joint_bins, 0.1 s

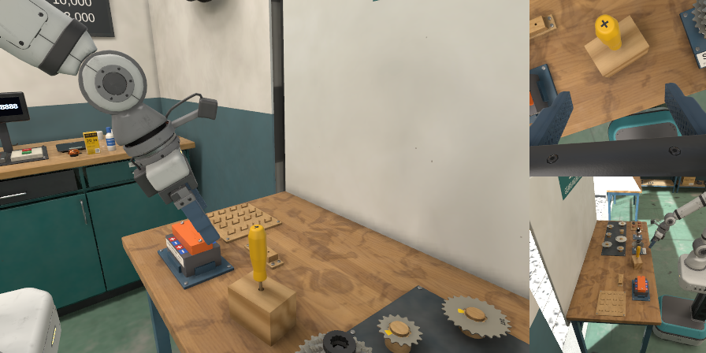R joints -3 -12 141 1 25 9, 419 22 236, 42 3 -91, -9 -99 -8, 90. Torso joints 494. Camera 319 -433 446, 39 87 -31, 91 -42 -3

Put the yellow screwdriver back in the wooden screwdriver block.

done
